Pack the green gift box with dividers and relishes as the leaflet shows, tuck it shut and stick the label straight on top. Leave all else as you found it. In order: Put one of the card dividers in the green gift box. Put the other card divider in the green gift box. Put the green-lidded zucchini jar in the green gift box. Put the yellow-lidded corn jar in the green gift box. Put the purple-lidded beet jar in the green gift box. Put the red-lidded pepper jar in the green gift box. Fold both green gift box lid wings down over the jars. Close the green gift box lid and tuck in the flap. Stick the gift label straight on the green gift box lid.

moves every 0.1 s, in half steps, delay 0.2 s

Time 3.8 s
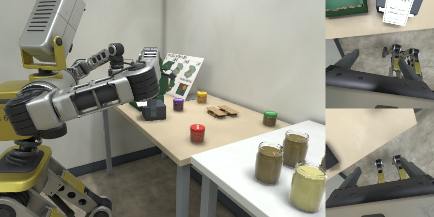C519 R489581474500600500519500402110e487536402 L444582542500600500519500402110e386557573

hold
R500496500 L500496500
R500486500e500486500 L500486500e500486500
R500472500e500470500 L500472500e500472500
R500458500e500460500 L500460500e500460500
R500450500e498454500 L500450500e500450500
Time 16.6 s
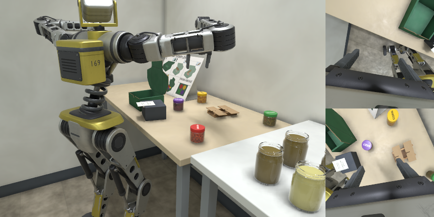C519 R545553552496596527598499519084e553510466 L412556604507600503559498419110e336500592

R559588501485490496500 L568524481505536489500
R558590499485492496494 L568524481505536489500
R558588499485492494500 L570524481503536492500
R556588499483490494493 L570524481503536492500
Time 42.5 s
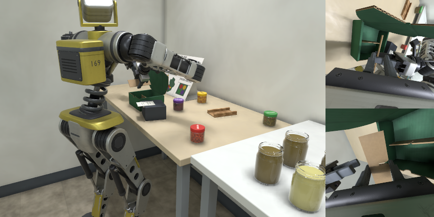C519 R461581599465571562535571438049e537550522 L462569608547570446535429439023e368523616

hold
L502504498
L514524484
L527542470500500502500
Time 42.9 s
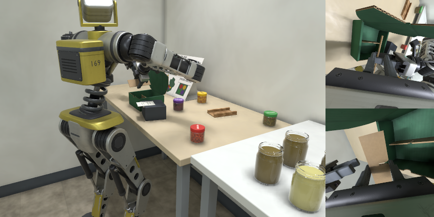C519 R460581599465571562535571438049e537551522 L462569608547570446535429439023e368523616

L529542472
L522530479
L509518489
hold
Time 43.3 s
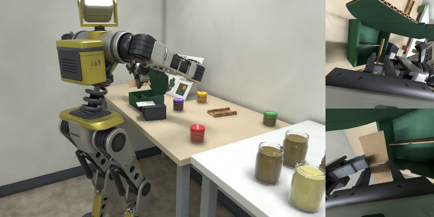C519 R460582599465571561535571438049e537551522 L467577603546570446536430439023e372526617

hold
L500500500500500500476
hold
hold
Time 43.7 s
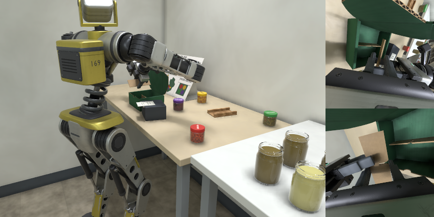C519 R460581599465571561535571438049e537551522 L468578602546570446536430439023e373527617

hold
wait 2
R500500500500500498513
hold
R500500500500500500500
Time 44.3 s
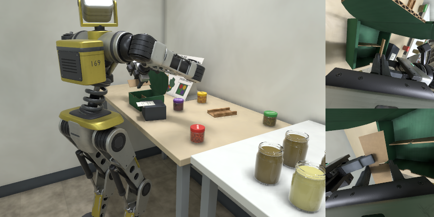C519 R460582599465571561535570438050e537551522 L468578602546570446535430439001e373527617

hold
R505488489
R515468472
R531462458500502498500
R542472448498502496500
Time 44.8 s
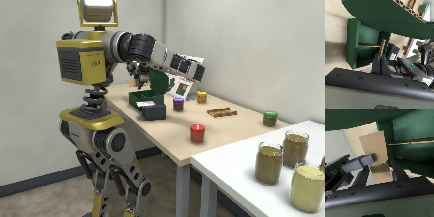C519 R461581598466571561535570438062e537550521 L468578602546570446536430439001e373527617

R555486441493504495503e541472444 L504502498506502503500
R570502433491504491500e543470428 L511506493520502512500
R578512428489506489500e542474416 L517510490528500517500
R581514425489506489500e535474409 L519510488530500516500
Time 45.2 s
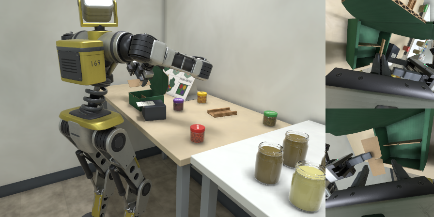C519 R470574587469573561536568436065e545545512 L468579602545572447536431437001e373526617

R582514427489506489503e530474402 L517508488530500516500
R582512431489506489500e524466400 L517508490530500516500
R583512435489506489500 L517508490530500516500
R585512439489508489500 L517508490530500516500
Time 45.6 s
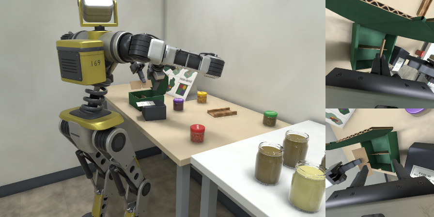C519 R487577571477580556538560430068e553540492 L471581599536586464543451424001e381519619

R590512442489508489503 L517506490530500516500e560462497
R592510448489506489500 L517506490530500516500e564460492
R595508452489506489500 L517504492532500516500
R597508458491506491500 L515506492532500516500
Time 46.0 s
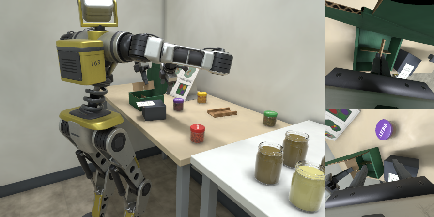C519 R505579558486585550538551423071e554532471 L475582597524596485547475416001e393512619

R600506461491506491503 L513502492524500513500
R602506465489508489500
R601506467488508487500
R601506469489506489500
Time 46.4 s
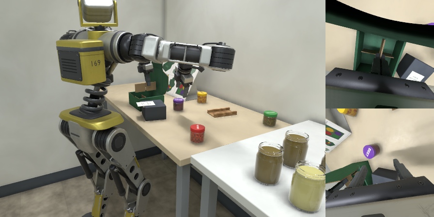C519 R527581548495589544538543418074e550526455 L479583595513599507549499413001e407506615

R603506469491506489503
R605504471491508489500
R603504471489508489500
R603504469489506489500
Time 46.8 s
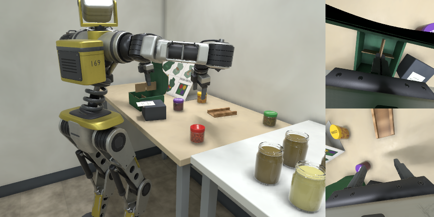C519 R549582541504593537537533413077e548524449 L479583595513599507549500413001e408505615

R603506469491506489503
R603504469491508489500
R603504469489508489500
R603504471489506489500
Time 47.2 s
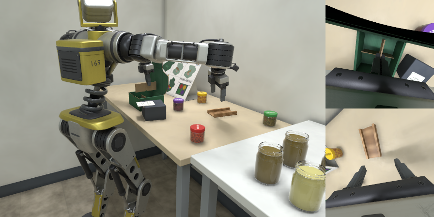C519 R572583534513595529534524409080e548523448 L479583595513599507549500413001e408505615

R601504471491506489503
R601504469490506487500
R603504469490506487500e514502531
R603504469491508489500
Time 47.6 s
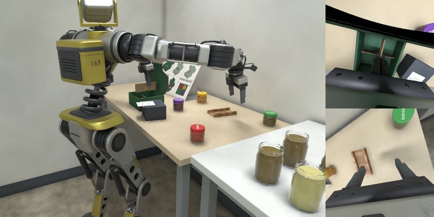C519 R594584528521595521531514406083e549525452 L479583595513599507549500413001e408505615

R603502471491508489503
R603504471488506487500
R580502478491504489500
R537500489
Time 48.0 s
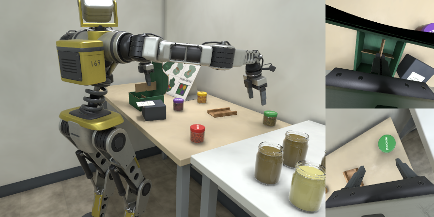C519 R616585521529595513527505404086e552526460 L479583595513599507549500413001e408505615

hold
hold
hold
hold
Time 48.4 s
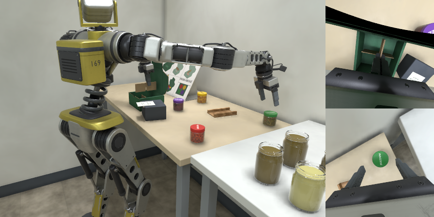C519 R627585517533594508526500403086e554528466 L479583595513599507549500413001e408505615

hold
R502500502 L500502498
hold
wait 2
R500506498502502500500 L500520500
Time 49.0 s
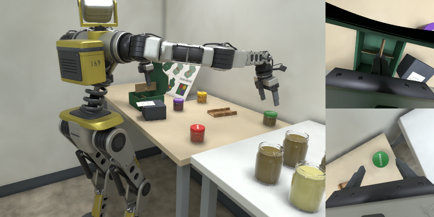C519 R627585518533594508525499403086e554528466 L479584595513599507549500413001e408506615

R500516496 L500540500
R510544499 L500540500
R523566505 L498528500
R523566507 L500516500
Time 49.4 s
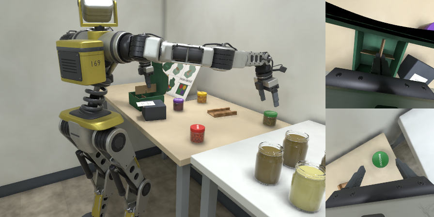C519 R627587517534594509525500403086e554528466 L479588595512599507549500413001e409508615

R517546506
R508522501500500500500
hold
R500500500
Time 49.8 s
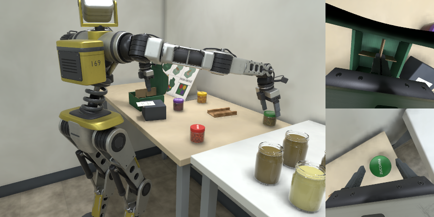C519 R631599518533594509524500403086e554533474 L479592595512599507549500413001e410510616

R500500500500500500460
R500500500500500500460
R500500500500500500460
hold
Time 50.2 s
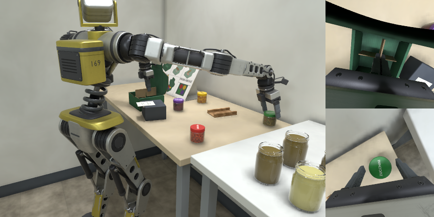C519 R631600518533594509525500403084e554534475 L479592595513599507549500413001e410510616

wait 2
L500502500
L500508500
L500512500e504502500
L500512500e508498497
